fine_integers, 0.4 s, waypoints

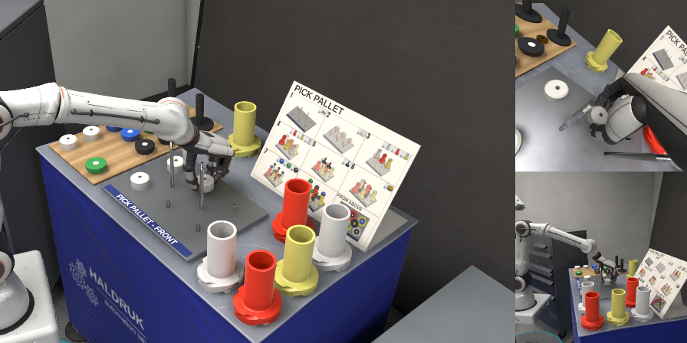R 634 131 46, 0 1 -100, 93 38 0, 42, tips 22 34 176, 35 97 178, 9 98 177, -14 61 80, -31 59 72. Base. Camera 166 -1123 1053, 36 72 -59, 91 -41 6
63351,13051,4568,-17465,-26036,-45,4210,2162,3364,17641,3452,9652,17800,850,9757,17748,-1434,6133,7973,-3104,5904,7194,0,0,0

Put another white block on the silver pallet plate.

63326,13024,3676,-17472,-26031,-56,2766,2401,6757,16642,3187,7947,17399,778,8222,17232,-1454,6170,7943,-3030,5861,7240,4,1,0
